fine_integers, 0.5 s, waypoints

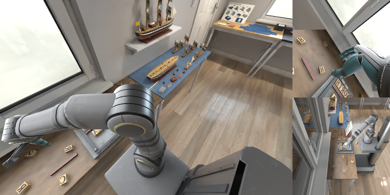R 417 268 231, 0 0 -100, 96 29 0, 47, tips 12 10 105, 17 69 105, 4 69 105. Base. Head -48 50. Camera -9 101 697, 43 -49 -76, -75 -67 0
41652,26753,23094,-18632,-25248,41,4678,1247,957,10463,1734,6879,10523,355,6912,10507,0,0,0,-8432,8646

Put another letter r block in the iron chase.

42762,38819,13263,-6816,-30665,70,4706,1259,917,10464,1730,6903,10524,358,6966,10510,2,13,0,-8419,8643
